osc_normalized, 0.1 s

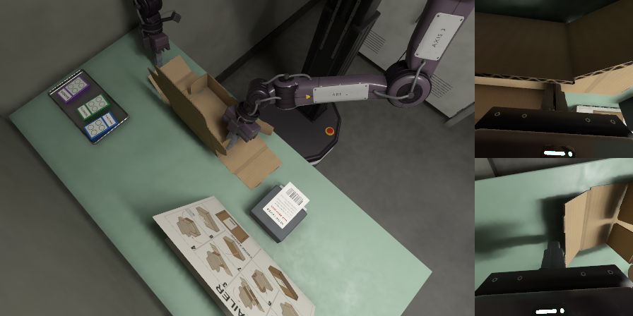R 492 -342 40, 26 22 -94, 4 97 24, 0. L 522 42 27, 56 -1 -83, 1 100 0, 2. Base. Camera 760 314 902, -24 -24 -94, -72 70 1

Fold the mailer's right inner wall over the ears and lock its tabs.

[0.006, 0.104, -0.027, 0.093, -0.001, -0.001, 0.92, 0.000, 0.000, 0.000, 0.000, 0.000, 0.000, 1.00, 0.000, 0.000, 0.000]
